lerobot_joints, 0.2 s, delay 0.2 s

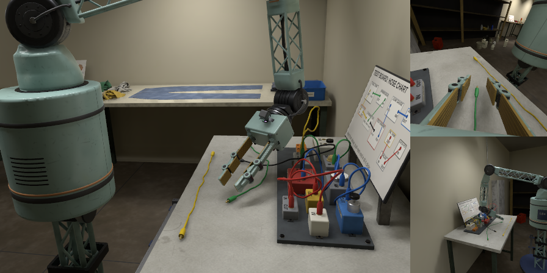R joints 70 70 103 -31 63 -4, 55 -508 56, -67 51 -54, 60 80 1, 52. Torso joints 348. Base. Camera -886 -612 501, 93 18 -31, 17 -98 -5
{"j1.pos": 69.6, "j2.pos": 70.3, "j3.pos": 103.1, "j4.pos": -30.6, "j5.pos": 63.0, "j6.pos": -4.4, "grip.pos": 30, "t1.pos": 347.7, "forward.pos": 0.0, "left.pos": 0.0, "turn_left.pos": 0.0}

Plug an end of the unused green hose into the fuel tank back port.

{"j1.pos": 69.4, "j2.pos": 72.9, "j3.pos": 100.9, "j4.pos": -30.4, "j5.pos": 62.7, "j6.pos": -4.1, "grip.pos": 12, "t1.pos": 347.6, "forward.pos": 0.0, "left.pos": 0.0, "turn_left.pos": 0.0}
